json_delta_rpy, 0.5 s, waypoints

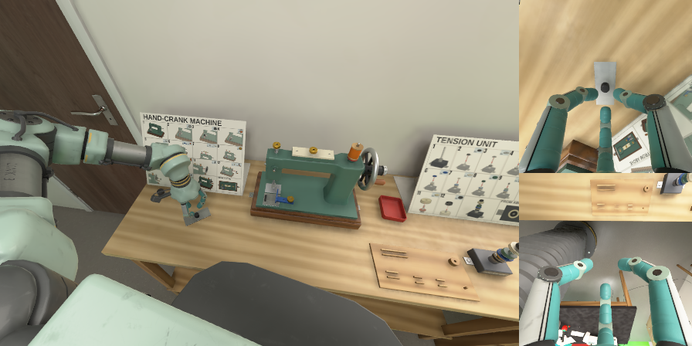R 303 -348 398, 0 0 -100, -33 -94 0, 43, tips 0 -30 147, 26 14 147, -26 15 147. L 407 386 63, -1 0 -100, 21 98 0, 27, tips 0 22 147, 19 -10 146, -18 -10 147. Base. Head 19 48. Camera 100 26 700, 63 22 -74, 32 -95 0

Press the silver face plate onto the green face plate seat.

{"right": {"position": {"x": 0.4, "y": 0.1, "z": -0.1}, "thumb": {"thumb_x": 0.0, "thumb_y": 0.3, "thumb_z": 0.0}, "index": {"index_x": -0.1, "index_y": -0.2, "index_z": 0.1}, "middle": {"middle_x": 0.1, "middle_y": -0.1, "middle_z": 0.0}}, "left": {"position": {"x": -0.7, "y": -0.6, "z": -16.1}, "rotation": {"roll": 0.0, "pitch": -0.1, "yaw": 0.0}, "thumb": {"thumb_x": 0.0, "thumb_y": 0.3, "thumb_z": 0.0}, "index": {"index_x": 0.2, "index_y": -0.7, "index_z": 0.6}, "middle": {"middle_x": 0.0, "middle_y": -0.1, "middle_z": 0.0}}, "base": {"forward": 0.0, "left": -0.2, "turn_left": 0.0}}
